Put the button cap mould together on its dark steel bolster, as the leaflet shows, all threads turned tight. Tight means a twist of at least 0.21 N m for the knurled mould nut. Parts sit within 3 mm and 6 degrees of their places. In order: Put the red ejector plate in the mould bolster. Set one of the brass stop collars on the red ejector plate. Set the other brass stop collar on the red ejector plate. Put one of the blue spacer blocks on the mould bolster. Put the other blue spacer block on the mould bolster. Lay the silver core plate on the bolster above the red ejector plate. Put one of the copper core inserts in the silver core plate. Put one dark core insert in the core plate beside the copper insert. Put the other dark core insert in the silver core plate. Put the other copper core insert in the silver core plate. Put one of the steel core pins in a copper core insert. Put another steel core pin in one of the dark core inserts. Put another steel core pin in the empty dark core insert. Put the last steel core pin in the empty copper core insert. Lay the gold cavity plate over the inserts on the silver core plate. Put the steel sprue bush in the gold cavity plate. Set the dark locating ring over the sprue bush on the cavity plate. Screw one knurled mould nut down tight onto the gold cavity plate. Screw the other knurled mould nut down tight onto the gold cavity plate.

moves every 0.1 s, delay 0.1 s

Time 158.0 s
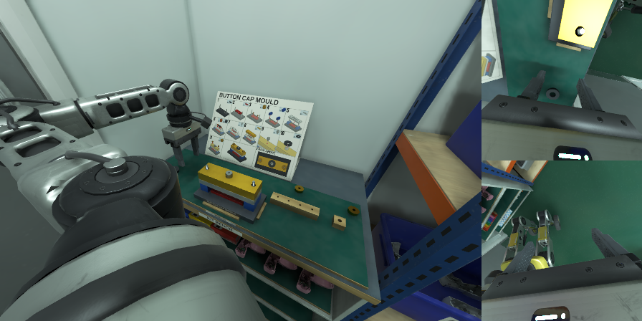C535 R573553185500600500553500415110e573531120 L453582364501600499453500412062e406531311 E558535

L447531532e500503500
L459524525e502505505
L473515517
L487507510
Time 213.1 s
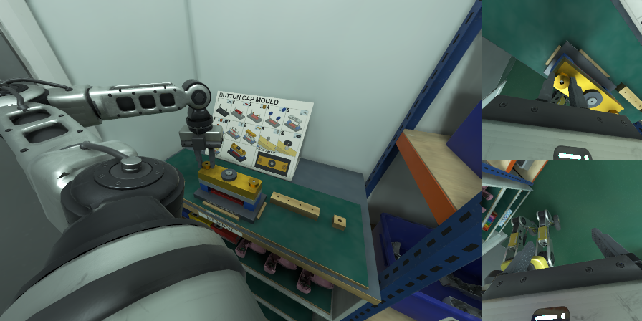C535 R573553185500600500553500415110e573531120 L473579351500600500599500485027e410524315 E558535

L500500500500560500500
L500500500500560500500
L500500500500560500500e500504501
L500500500500560500500
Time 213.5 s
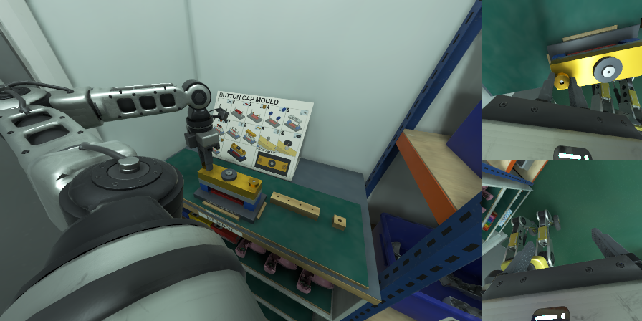C535 R573553185500600500553500415110e573531120 L473579351500600500550500414027e410525316 E558535

L500500500500560500500
L500500500500561500500e501503501
L500500500500561500500
L500500500500560500500e500506501
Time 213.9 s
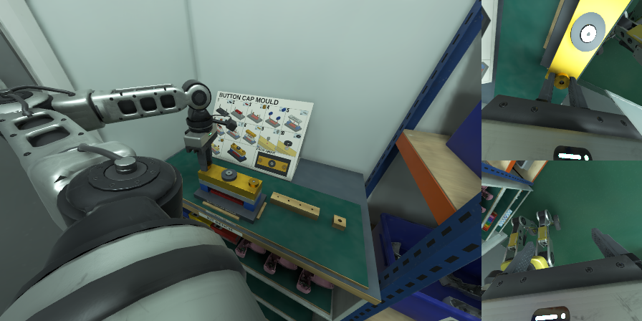C535 R573553185500600500553500415110e573531120 L473579351500600500464500407027e410527316 E558535

L500500500500560500500
L500500500500560500500
L500500500500560500500e501503501
L500500500500560500500
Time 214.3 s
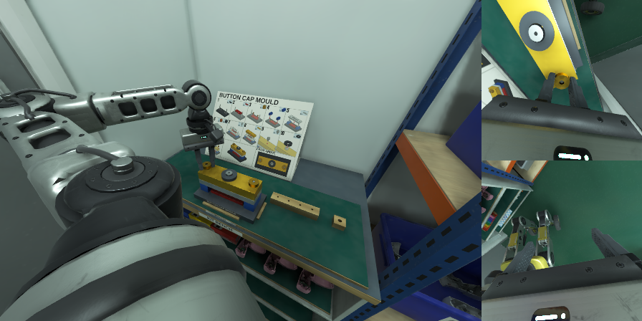C535 R573553185500600500553500415110e573531120 L473579351500600500405500469027e410528316 E558535

L500500500500560500500
L500500500500560500500e499504500
L500500500500556500500
L500500500500536500500
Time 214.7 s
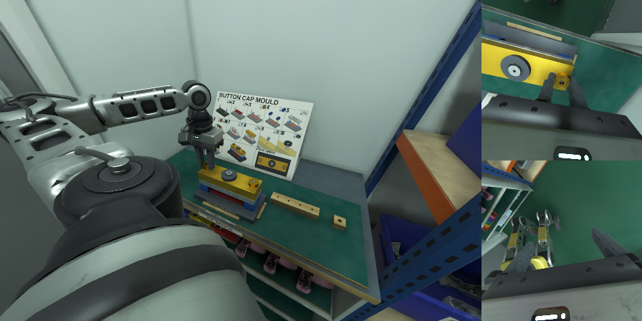C535 R573553185500600500553500415110e573531120 L473580351500600500416500554027e410530316 E558535

hold
L500500500500502500500
hold
L500500500500496500513
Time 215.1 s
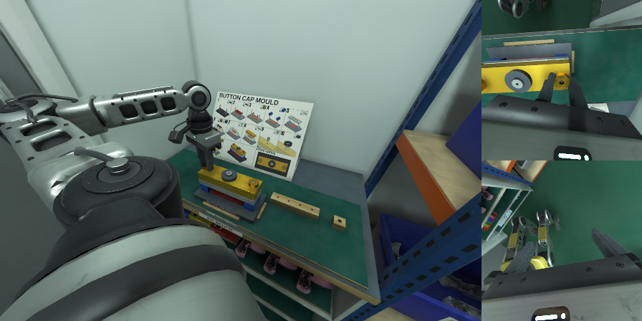C535 R573553185500600500553500415110e573531120 L473580351500600500429500570027e410530316 E558535

L500500500500475500500
L500500500500453500500e500499500
L500500500500442500500
L500500501500440500500
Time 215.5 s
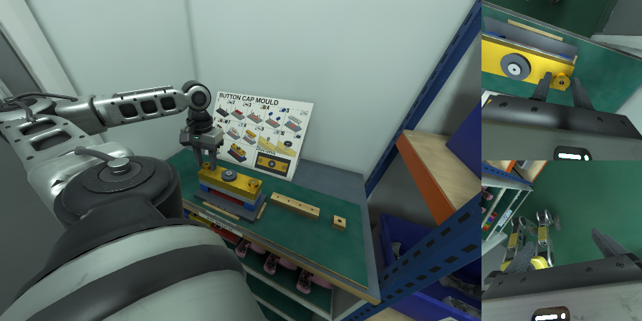C535 R573553185500600500553500415110e573531120 L473580351500600500405500531040e410530316 E558535

L500500500500440500500e499498499
L500500500500440500500
L500500500500440500500
L500500500500440500500e500499500
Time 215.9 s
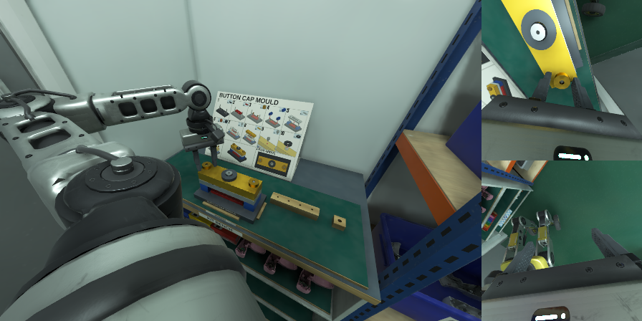C535 R573553185500600500553500415110e573531120 L473580351500600500416500446040e410529316 E558535

L500500500500440500500
L500500500500440500500
L500500500500440500500e499497499
L500500500500440500500
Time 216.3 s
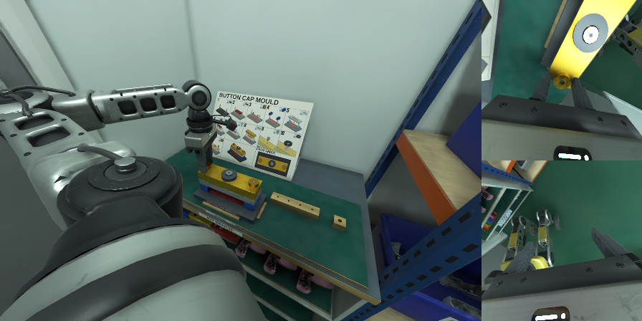C535 R573553185500600500553500415110e573531120 L473580351500600500489500401040e410527316 E558535

L500500500500440500500
L500500500500440500500e499498499
L500500500500440500500
L500500500500440500500
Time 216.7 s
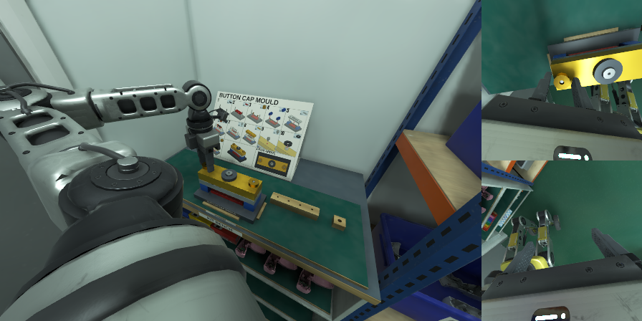C535 R573553185500600500553500415110e573531120 L473580351500600500571500429040e410526316 E558535

L500500500500440500500e499498499
L500500500500440499500
L500500500500440499500
L500500500500440500500
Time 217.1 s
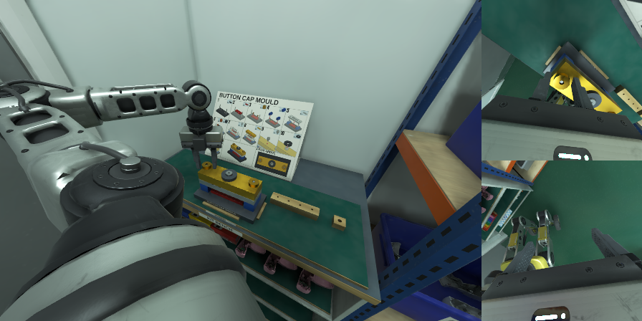C535 R573553185500600500553500415110e573531120 L473580351500600500599500510040e410525316 E558535

L500500500500440500500e501497500
L500500500500440500500
L500500500500440500500
L500500500500448500460e501497500
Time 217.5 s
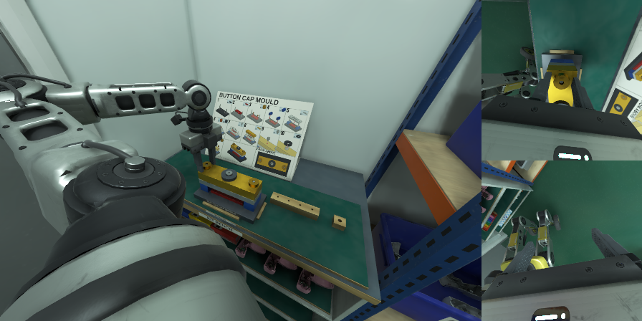C535 R573553185500600500553500415110e573531120 L473580351500600500555500584040e410522315 E558535

L500500500500489500500
L500500500500534500500
L500500500500556500500e500504501
L500500500500560500500
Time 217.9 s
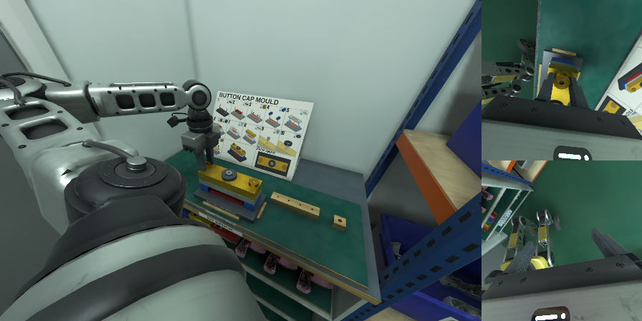C535 R573553185500600500553500415110e573531120 L473580351500600500557500582029e410522315 E558535

L500500500500560500500e500505501
L500500500500560500500
L500500500500560500500e500505501
L500500500500560500500
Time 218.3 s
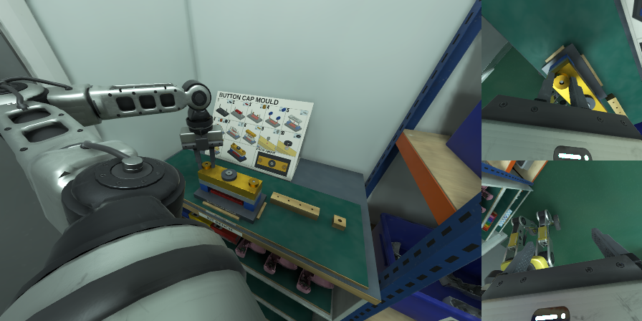C535 R573553185500600500553500415110e573531120 L473580351500600500600500507029e410524315 E558535

L500500500500560500500e500505501
L500500500500560500500
L500500500500560500500
L500500500500561500500e499505500
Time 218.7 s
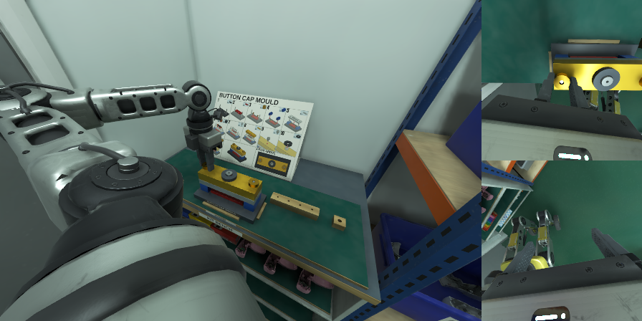C535 R573553185500600500553500415110e573531120 L473580351500600500568500427029e410526316 E558535

L500500500500561500500
L499500500500560500500
L499500500500560500500e500503500
L499500500500560501500
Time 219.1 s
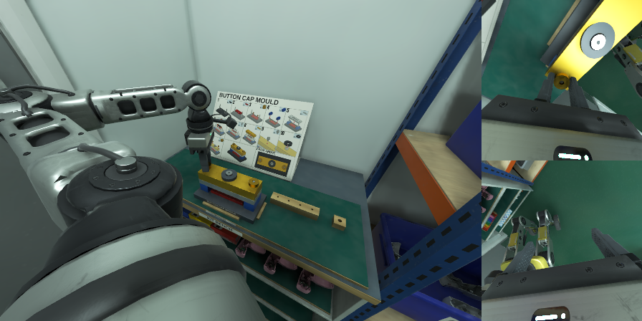C535 R573553185500600500553500415110e573531120 L473580351500600500486500401029e410527316 E558535

L500500500500560501500
L500500501500560500500e500504501
L500500501500560500500
L500500501500560500500
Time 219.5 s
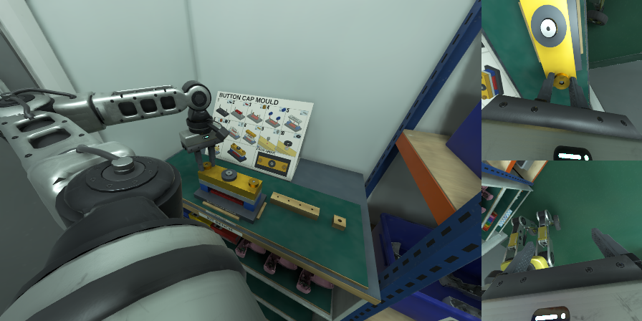C535 R573553185500600500553500415110e573531120 L473580351500600500414500449029e410528316 E558535

L500500501500560500500e499504500
L500500501500560500500
L500500501500560500500
L500500501500556500500e499503500
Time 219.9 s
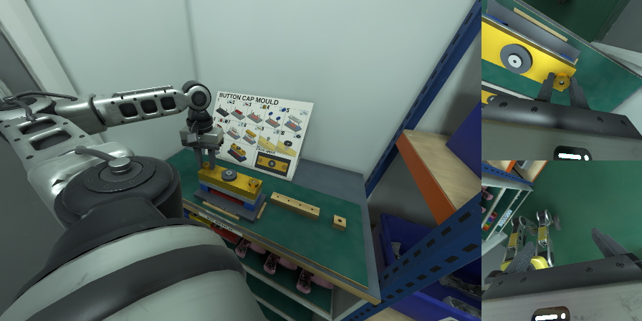C535 R573553185500600500553500415110e573531120 L473580351500600500406500534029e410529316 E558535

L500500501500536500500
hold
hold
hold
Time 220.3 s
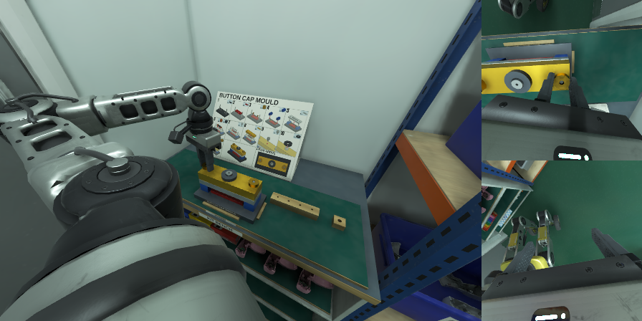C535 R573553185500600500553500415110e573531120 L473580351500600500429500570029e410530316 E558535

L500500501500475500511
L500500501500450500500e500499500
L500500500500440500500
L500500499500440500500
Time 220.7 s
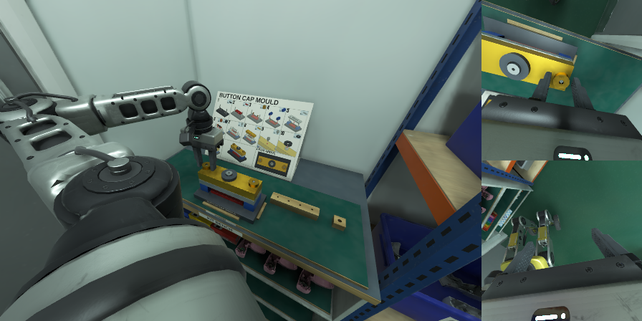C535 R573553185500600500553500415110e573531120 L473580352500600500405500531040e410530316 E558535

L500500499500440500500e501497500
L500500500500440500500
L500500500500440500500e500499500
L500500500500440500500
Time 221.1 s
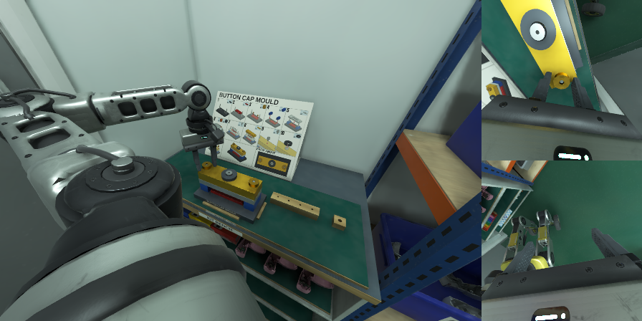C535 R573553185500600500553500415110e573531120 L473580351500600500416500446040e410528316 E558535

L500500500500440500500
L500500500500440500500e500499500
L500500500500440500500
L500500500500440500500
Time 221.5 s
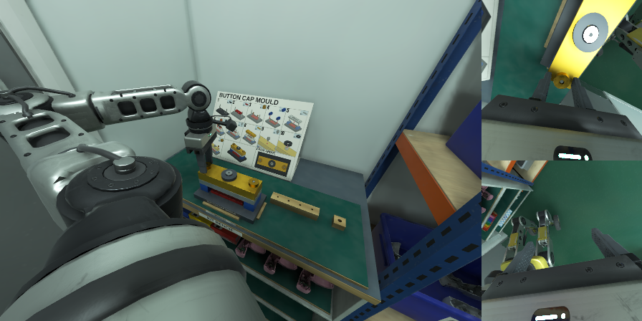C535 R573553185500600500553500415110e573531120 L473580351500600500489500401040e410527316 E558535

L500500500500440500500
L500500500500440500500e499498499
L500500500500440500500
L500500500500440500500
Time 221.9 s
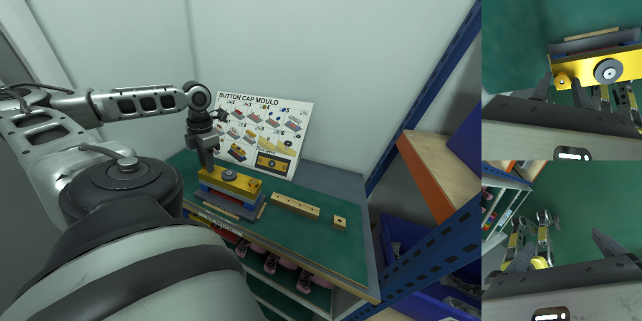C535 R573553185500600500553500415110e573531120 L473580351500600500571500429040e410526316 E558535

L500500500500440500500e499498499
L500500500500440499500
L500500500500440500500
L500500500500440500500e501496500
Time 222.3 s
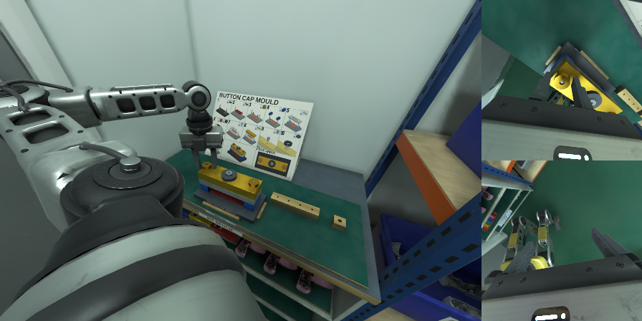C535 R573553185500600500553500415110e573531120 L473580351500600500599500510040e410525315 E558535

L501500500500440500500
L500500500500440500500
L500500500500440500500e500496499
L500500500501448500460
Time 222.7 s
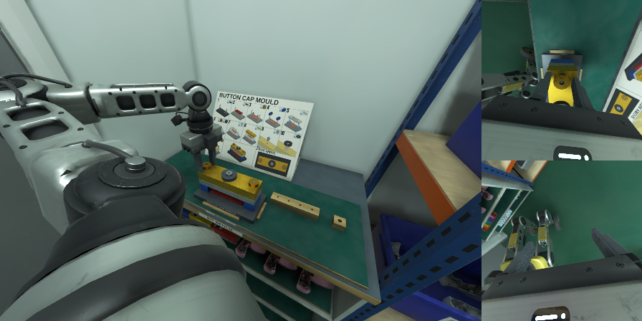C535 R573553185500600500553500415110e573531120 L473580351500600500555500584040e410522315 E558535

L500500500501489500500
L500500500500534500500e499504500
L500500500500556500500
L500500500500560500500
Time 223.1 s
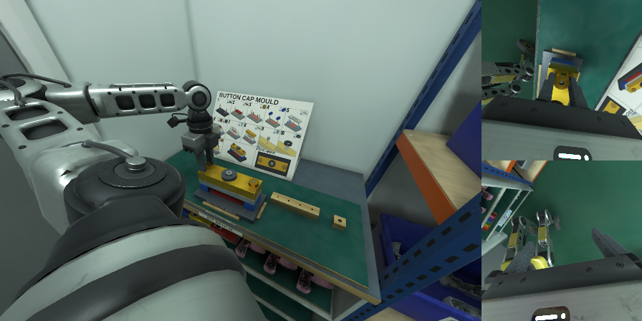C535 R573553185500600500553500415110e573531120 L473580351500600500558500582027e410522315 E558535

L500500500499560500500e499506501
L500500500500560500500
L500500500500560500500
L500500500500560500500e499504500
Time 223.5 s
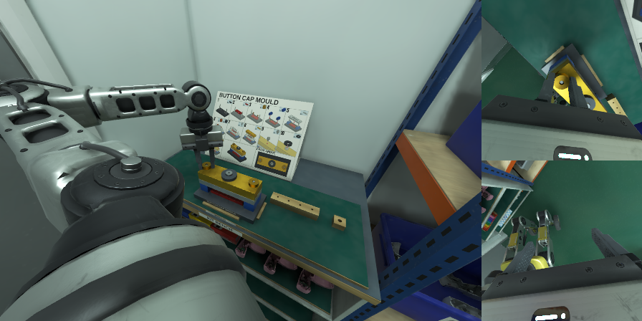C535 R573553185500600500553500415110e573531120 L473580351500600500600500507027e410524315 E558535

L500500500500560500500
L500500500500560501500
L500500500500560501500e499506501
L500500500500560501500
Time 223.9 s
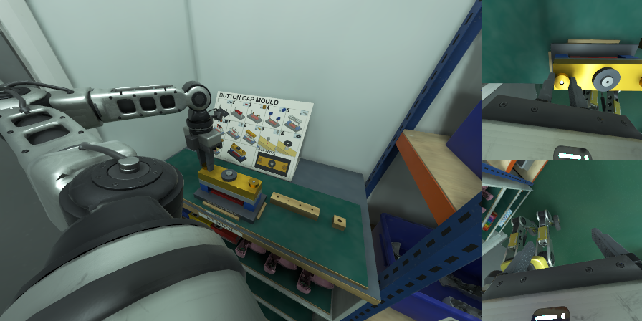C535 R573553185500600500553500415110e573531120 L473580351500600500568500427027e410525316 E558535

L499500500500561501500
L499500500500561501500
L499500500500560501500e500504501
L499500500500560500500
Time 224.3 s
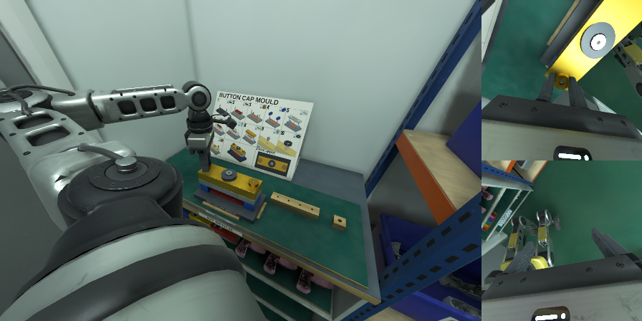C535 R573553185500600500553500415110e573531120 L473580351500600500486500401027e410527316 E558535

L499500500500560500500
L500500501500560500500e500503501
L500500501500560500500
L500500501501560500500
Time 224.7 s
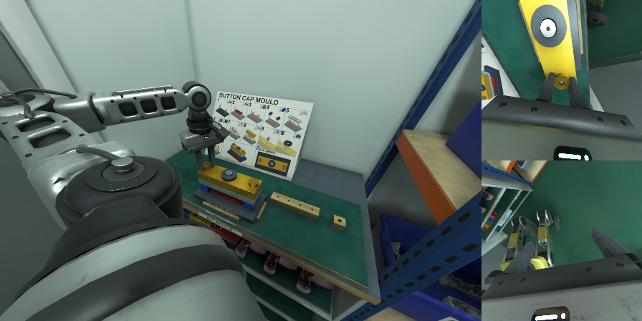C535 R573553185500600500553500415110e573531120 L473580351500600500414500449027e410528316 E558535

L500500501501560500500e500503500
L500500501500560500500
L500500501500560500500e500505501
L500500501500556500500
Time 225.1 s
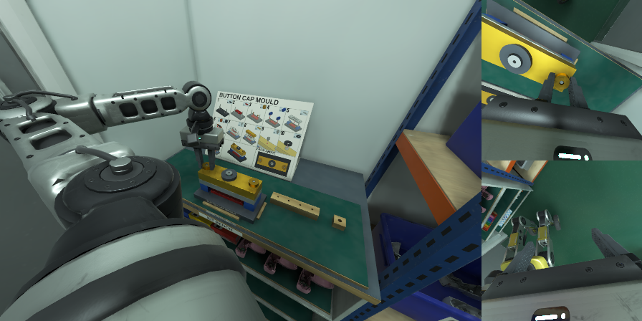C535 R573553185500600500553500415110e573531120 L473580351500600500406500534027e410529316 E558535

L500500501500536500500
hold
L500500501500502500500
hold
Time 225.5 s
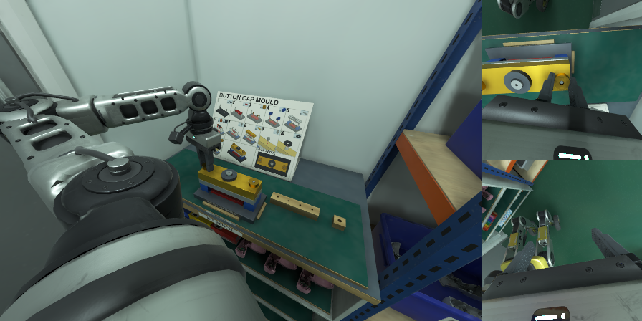C535 R573553185500600500553500415110e573531120 L473580351500600500429500570027e410530316 E558535

L500500501500496500513
L500500501500475500500
L500500500500454500500e500499500
L500500499500444500500
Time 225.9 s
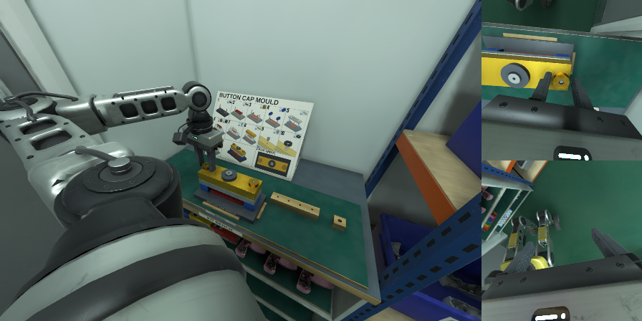C535 R573553185500600500553500415110e573531120 L473580352500600500414500551040e410530316 E558535

L500500500500442500500
L500500500500441500500e500499500
L500500500500441500500
L500500500500442500500
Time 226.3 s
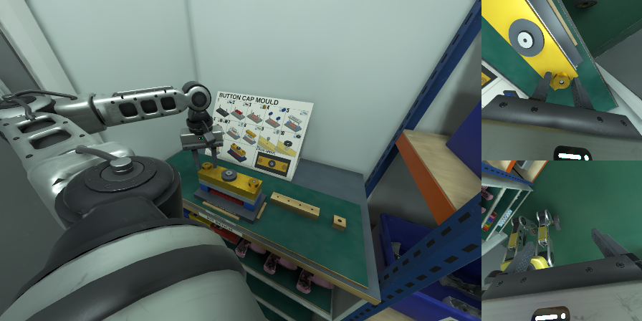C535 R573553185500600500553500415110e573531120 L473580351500600500405500468040e410529316 E558535

L500500500500442500500e499498499
L501500500500441500500
L500500500500441500500
L500500500500442500500e501497500
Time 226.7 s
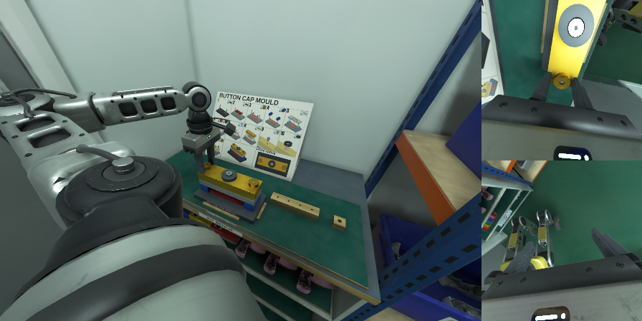C535 R573553185500600500553500415110e573531120 L473580352500600500463500407040e410528316 E558535

L500500499500442500500
L500500500500441500500e500499500
L500500500500441500500
L500500500500442500500
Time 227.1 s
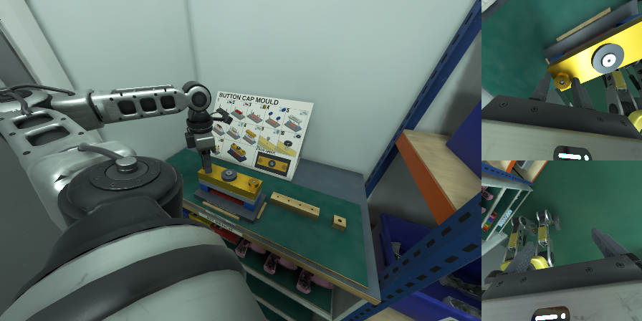C535 R573553185500600500553500415110e573531120 L473580351500600500547500412040e410527316 E558535

L500500500500442500500e500499500
L500500500500441500500
L500500500500441500500
L500500500500442500500
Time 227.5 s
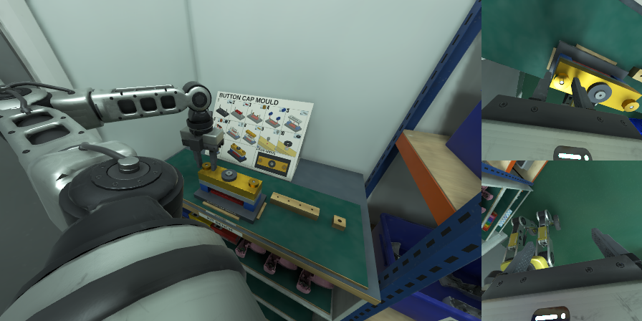C535 R573553185500600500553500415110e573531120 L473580351500600500598500479040e410526316 E558535

L500499500500442500500e499499499
L500500500500442500500
L500500500500442500500
L500500500500441500500
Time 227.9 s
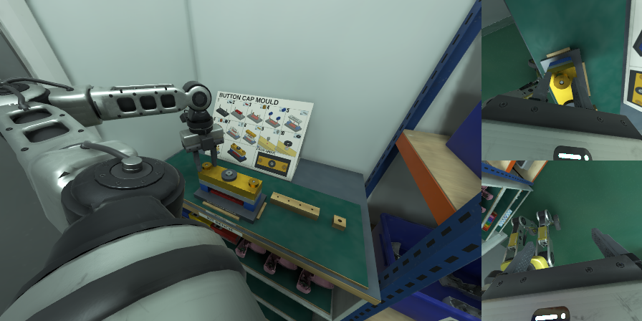C535 R573553185500600500553500415110e573531120 L473580351500600500580501560040e410524316 E558535

L500500500501441499500e500497498
L500500500501442500500
L500500500500450500460
L500500500500489500500
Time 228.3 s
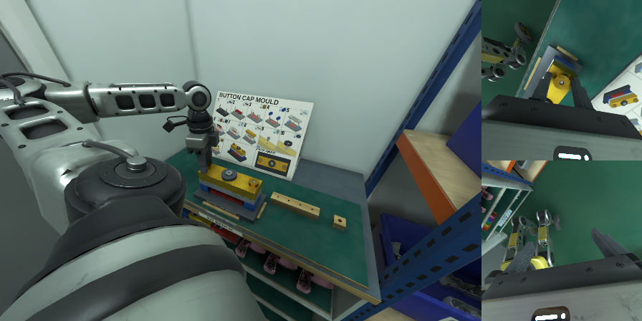C535 R573553185500600500553500415110e573531120 L473580351500600500507500600040e410522315 E558535

L500500500500532500500e499504500
L500500500500554500500
L500500500500558500500
L500500500500558500500e500505501
